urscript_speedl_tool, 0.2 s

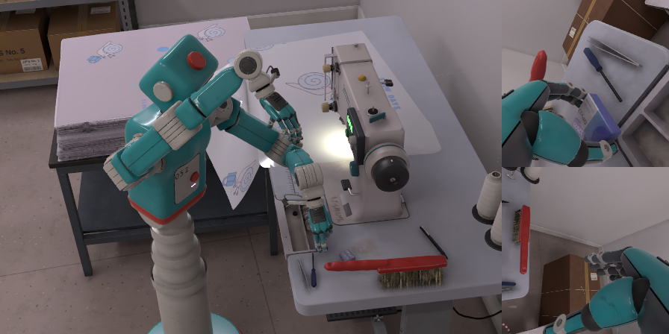R 18 954 1332, 0 100 0, 77 0 -63, 63, tips 10 -8 81, 14 69 82, 3 70 83, -8 70 80, -19 69 68. L 96 1318 1375, 17 99 2, -10 0 99, 41, tips 10 -6 82, 16 -57 83, 4 -57 82, -6 -27 38, -14 -27 34. Camera 2114, -3 62 79, 100 6 0

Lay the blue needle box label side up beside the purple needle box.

speedl(in_tool([0.000, 0.000, 0.000, 0.00, 0.00, 0.00]), a=5) # right
rq_move(0) # right
set_thumb([0.000, 0.000, 0.000]) # right
set_index([0.000, 0.000, 0.000]) # right
set_middle([0.000, 0.000, 0.000]) # right
set_ring([0.000, 0.000, 0.000]) # right
set_little([0.000, 0.000, 0.000]) # right
speedl(in_tool([-0.032, -0.086, 0.044, 0.00, 0.00, 0.00]), a=5) # left
rq_move(148) # left
set_thumb([0.000, 0.000, 0.000]) # left
set_index([0.000, 0.000, 0.000]) # left
set_middle([0.000, 0.000, 0.000]) # left
set_ring([0.000, 0.000, 0.000]) # left
set_little([0.000, 0.000, 0.000]) # left
